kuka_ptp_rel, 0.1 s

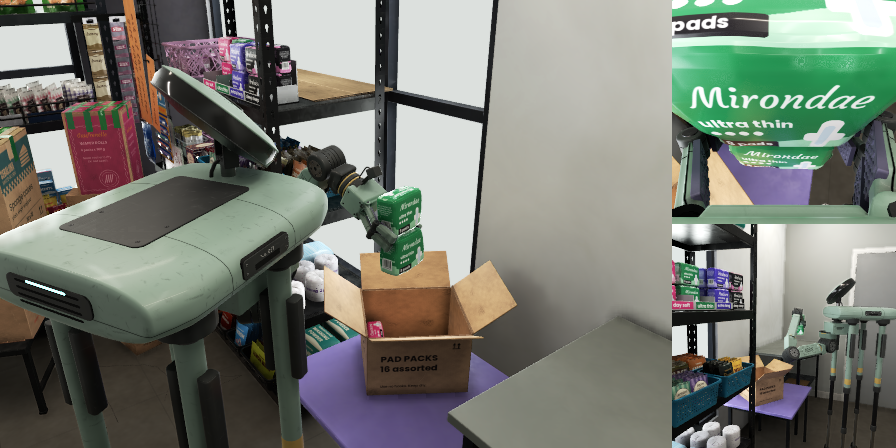R joints -32 80 30 136 57 74 -10, 400 -252 1148, -22 -86 -46, -97 25 1, 87. Torso joints 602. Base. Camera -611 -632 1641, 81 43 -40, 46 -89 -2

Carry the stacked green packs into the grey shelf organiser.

GRIP(85.3)
